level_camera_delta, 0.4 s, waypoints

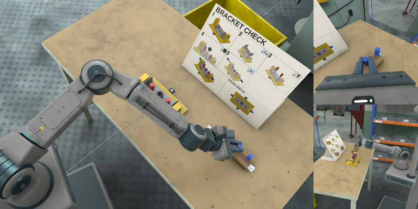R 311 945 330, 82 56 6, 7 0 -100, 15. Base. Camera 1013, 1 88 47, 100 -2 0

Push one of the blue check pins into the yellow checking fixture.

R497453502501500501486 B499500500
